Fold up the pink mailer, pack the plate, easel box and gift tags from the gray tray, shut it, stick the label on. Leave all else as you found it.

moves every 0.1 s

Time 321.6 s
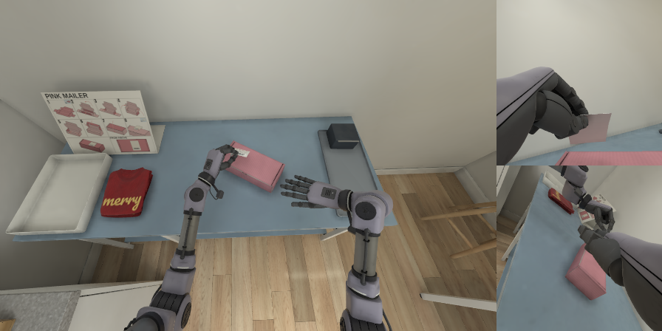C561 R555665302481596519410475535029t555604574i530643597m505654602r480645598l456622585e572651215 L489655348565546561505578437000t515460623i521449624m505447625r488457555l472460551e451654224

R490517543497504501500 L513501505499505495500
R492517542497504501500 L513501505499505495500t501494498i500505498m500502499
R492517542498503501500 L513501504498504494500
R491517542498503501500 L513500505499504494500
R491517542497504501500 L514501505499505495500
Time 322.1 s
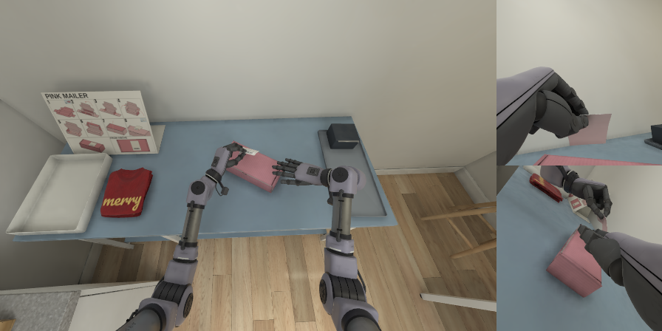C561 R549674325479597514413475542029t555604574i530643597m505654602r480645598l456622585e562644236 L497655350574539555508576435000t515460624i521449624m505447625r488457555l472460551e451653230

R492516539497504500500 L513501504499504495500
R496510525499503500500 L508501502
L502501500500501499500
hold
hold
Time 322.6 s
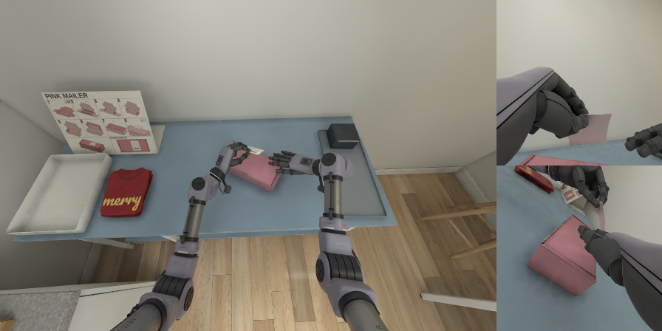C561 R546680338479597511415476547029t555604574i530643597m505654602r480645598l456622585e560638246 L501656352579535551509575434000t515460624i521449624m505447625r488457555l472460551e452652232

hold
hold
R498503501 L500508499501505503500
R497504502 L499515498503510506500
R495504503 L497517499503510506500
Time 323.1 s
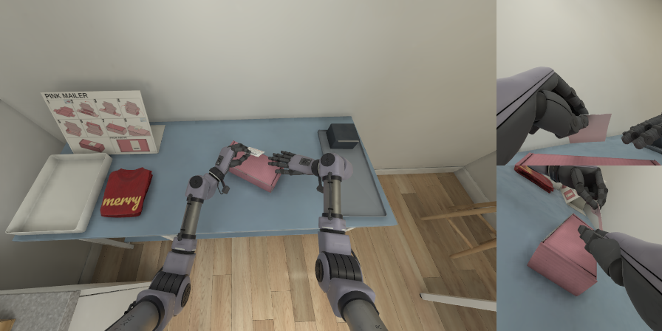C561 R546681338479597512415476547029t555604574i530643597m505654602r480645598l456622585e559637246 L501658351580537547504576435000t515460624i521449624m505447625r488457555l472460551e448651235

R496504502 L498517499502508505500t501492497i500506497m500503499
R497505502 L499517498501504503500t500494498i500505498
R497505502 L498517497
R496504502 L497517496
R495504502 L497516496m500502499
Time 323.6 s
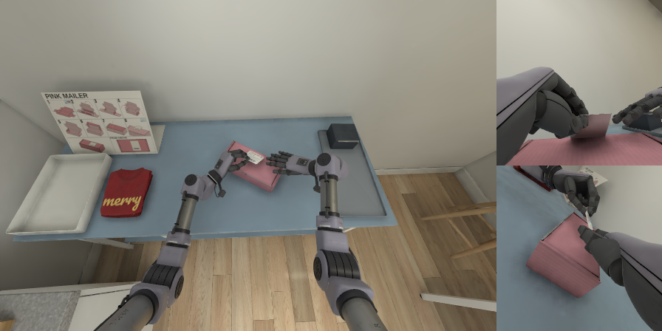C561 R544683339479597512415476547029t555604574i530643597m505654602r480645598l456622585e558637247 L500667350582541541493577437000t515460624i521449624m505448625r488457555l472460551e444650239

R495504502 L498514496
R496504502 L498511497
L499506498
hold
hold
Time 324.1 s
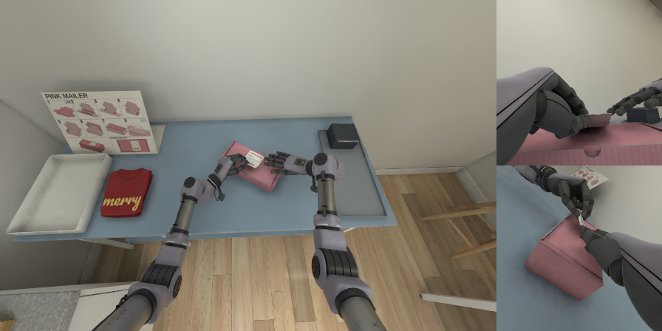C561 R542685340479597512415476547029t555604574i530643597m505654602r480645598l456622585e557636248 L499673348582541541493577437000t515460624i521449624m505448625r488457555l472460551e443650239

L500500500
R498501502 Lt501496499i500504499m500501500
R485503510 Lt500499500i500501500
R472506518 Lt500501500i500499500m500499500
R472509517
R479511512 Lt500501500i500499500m500498500
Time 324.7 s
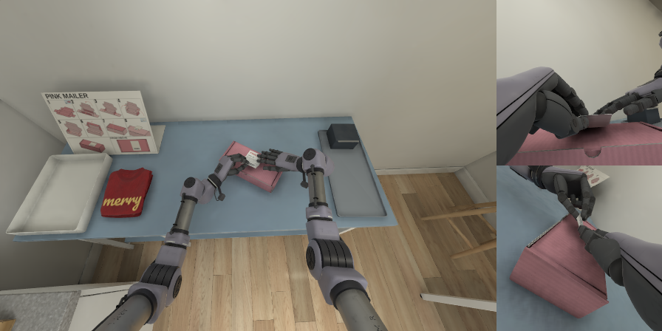C561 R533688346479597512415476547029t555604574i530643597m505654602r480645598l456622585e552630254 L499673348582541541493577437000t515461624i521449624m505447625r488457555l472460551e443650239

R490512505 Lt500501500i500498500
R497510502 Lt500503500i500497500m500497500
R500509500 Lt500508500i501492500m500492500r500501503l500501502
R501508500r500498502 Lt501509500i501492501m500492500r500501505l500502505
R501506499m500497503 Lt501508500i501493501r500501505l501502506
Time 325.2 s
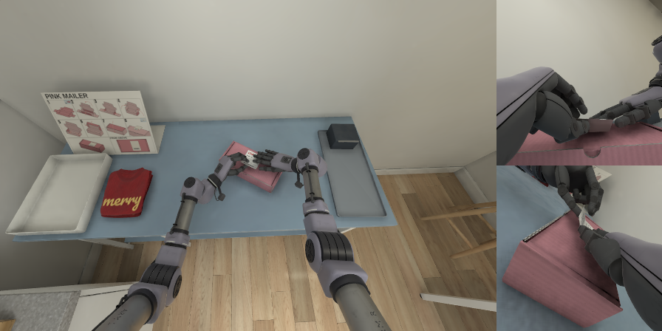C561 R530692348478597513415474547031t555604574i530644595m505656599r480646597l456622585e552627257 L499673348582541541493577437013t514469624i521442625m505440625r488458558l473461553e443650239

Lt502505500r500501506l500501505
Ri500498502m500496505r500500499 Lr500501505l500500504
R501505498i500498502m500497504 Li500499500r500501504
Rm500496505r500500498 Lt501500500
Ri500498503r500500498 Lt501499500r500501501
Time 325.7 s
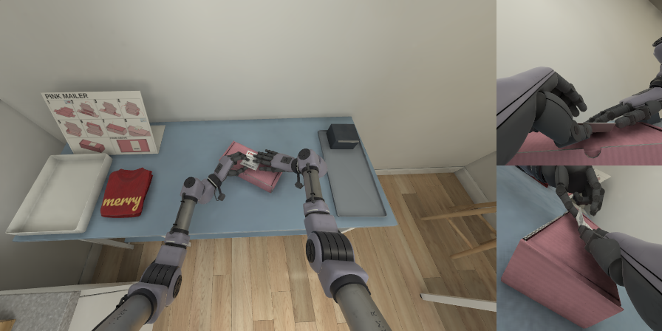C561 R530692348477596514416473546031t555604574i530644596m505655600r480645598l456622585e552627257 L499673348582541541493577437021t515474624i522438625m505438625r489460565l473462559e443650239

Rm500495506r500500498 L499500497t501498500
Rr500500498 L496500492t501497500r500500501
R501501498m500494506r500500497 L491500485t501497500
R501494498i500498503r500501496 L486501477t501497500
R499489496i500498502r500501496 L483500474t500498500
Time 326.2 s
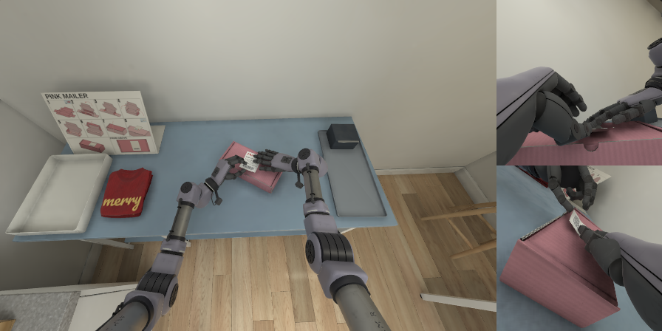C561 R530691348477596513415474546029t555604574i530643598m505654602r480645597l456622585e552628256 L497673344582541541493577437019t515472624i522438625m505438625r489460566l473462559e440652232

R495489491i500500499m500496504r500500501 L480497479t500498500
R492494486i500501498m500502499r500500501 L477493487
R491501484i500501498m500504497r500499503 L475489494
R493507487m500504496 L475486498
R496513494 L476485500
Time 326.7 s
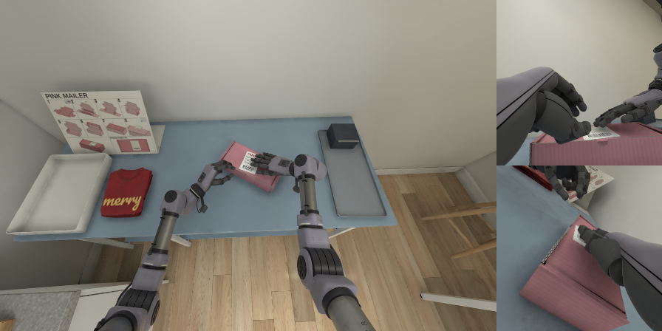C561 R527689341479597512415476547029t555604574i530643597m505653603r480645596l456622585e547636248 L485669336582541541493577437016t516469624i522438625m505438625r489460566l473462559e429653224

R499511499 L476485501
R500498500 L476485500
R499490497 L479488499
R495489492m500501498 L489493499
R494493488m500500499 L497498500
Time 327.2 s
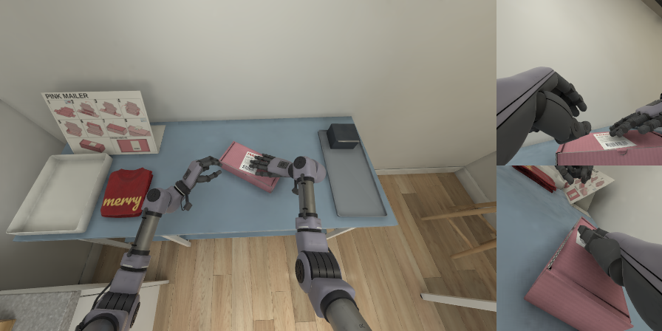C561 R525688339479597512415475547028t555604574i530643597m505651605r480645597l456622585e546637246 L472662336582541541493577437016t516469624i522438625m505438625r489460566l473462559e418650223

R493501486
R493508489m500500499
R496514494m500504495
R499515498
R501511499m500503495
